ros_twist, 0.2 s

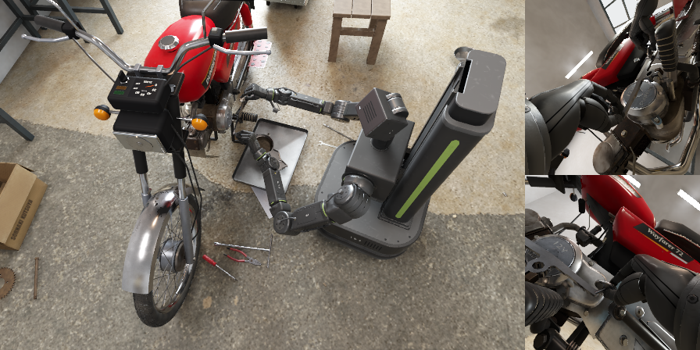R 716 -182 331, 83 45 -34, 31 15 94, 0, tips 13 33 104, 14 44 105, 5 38 53, -8 36 47, -18 36 43. L 638 20 320, 100 6 -3, -6 60 -80, 0, tips 14 -32 103, 25 -46 105, 5 -41 103, -8 -36 47, -18 -35 42. Base. Camera 80 718 1551, 26 -40 -88, -90 -43 -7

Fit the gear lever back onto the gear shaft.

right_twist: {linear: {x: 0.004, y: -0.001, z: -0.007}, angular: {x: 0.00, y: 0.00, z: 0.00}}
right_gripper: {position: 0.000}
right_thumb: {thumb_x: 0.000, thumb_y: 0.000, thumb_z: 0.000}
right_index: {index_x: 0.000, index_y: 0.000, index_z: 0.000}
right_middle: {middle_x: 0.000, middle_y: 0.000, middle_z: 0.000}
right_ring: {ring_x: 0.000, ring_y: 0.000, ring_z: 0.000}
right_little: {little_x: 0.000, little_y: 0.000, little_z: 0.000}
left_twist: {linear: {x: 0.005, y: 0.001, z: -0.006}, angular: {x: -0.01, y: -0.04, z: 0.00}}
left_gripper: {position: 0.000}
left_thumb: {thumb_x: -0.010, thumb_y: 0.001, thumb_z: 0.002}
left_index: {index_x: 0.002, index_y: -0.015, index_z: 0.010}
left_middle: {middle_x: 0.000, middle_y: 0.000, middle_z: 0.000}
left_ring: {ring_x: 0.000, ring_y: 0.000, ring_z: 0.000}
left_little: {little_x: 0.000, little_y: 0.000, little_z: 0.000}
cmd_vel: {linear: {x: 0.000, y: 0.000}, angular: {z: 0.00}}
